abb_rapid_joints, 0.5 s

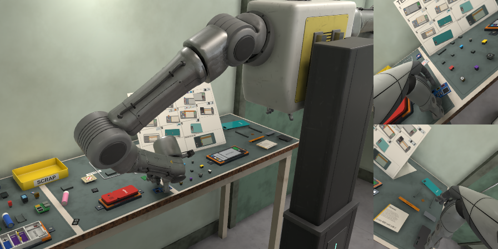R joints -6 95 -57 123 -20 -30 110, 370 -467 131, 0 0 -100, 100 -3 0, 104, tips 9 -10 133, 25 112 135, 7 113 135, -11 113 131. L joints 14 61 -83 118 -21 -49 96, 371 225 10, -2 -8 -100, -98 18 0, 22, tips 15 -24 122, 17 -77 124, 7 -47 81, -11 -44 71. Torso joints 900. Base. Camera -518 901 697, 69 -62 -37, -66 -75 2
T_ROB_R: MoveAbsJ [-6.4,95.3,-56.9,122.7,-20.1,-30.2,110.5], vmax, fine, tool0;
T_ROB_R: g_MoveTo 103.7;
T_ROB_R: Set_thumb [8.8,-10.0,133.1];
T_ROB_R: Set_index [24.9,112.3,134.9];
T_ROB_R: Set_middle [6.5,112.7,135.3];
T_ROB_R: Set_ring [-11.4,113.1,131.3];
T_ROB_L: MoveAbsJ [14.2,60.8,-82.8,117.9,-21.3,-49.4,96.4], vmax, fine, tool0;
T_ROB_L: g_MoveTo 21.7;
T_ROB_L: Set_thumb [15.3,-24.2,122.2];
T_ROB_L: Set_index [17.2,-77.1,123.5];
T_ROB_L: Set_middle [6.9,-46.9,80.6];
T_ROB_L: Set_ring [-10.6,-43.5,71.2];
Set_torso [899.6];
Set_base [0.0,0.0,0.0];

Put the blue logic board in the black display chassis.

T_ROB_R: Set_index [24.9,112.2,134.9];
T_ROB_R: Set_middle [6.5,112.7,135.4];
T_ROB_R: Set_ring [-11.4,113.1,131.4];
T_ROB_L: MoveAbsJ [13.9,60.1,-82.6,116.6,-21.7,-48.7,96.6], vmax, fine, tool0;
T_ROB_L: g_MoveTo 18.4;
T_ROB_L: Set_thumb [16.3,-28.2,122.2];
T_ROB_L: Set_index [17.3,-73.7,123.1];
T_ROB_L: Set_middle [6.9,-47.0,80.7];
T_ROB_L: Set_ring [-10.7,-43.7,71.8];
Set_base [0.1,0.0,0.0];
